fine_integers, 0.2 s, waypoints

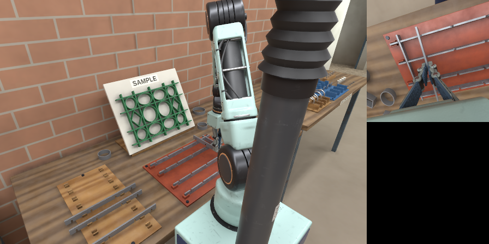R 346 -290 61, 0 -1 -100, 0 100 -1, 5. Base. Camera -186 391 650, 66 -59 -48, -67 -75 0
34597,-29023,6075,14,31400,-86,459,0,0,0

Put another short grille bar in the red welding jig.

34535,-28908,5968,8,31390,-71,1,2,-19,-1
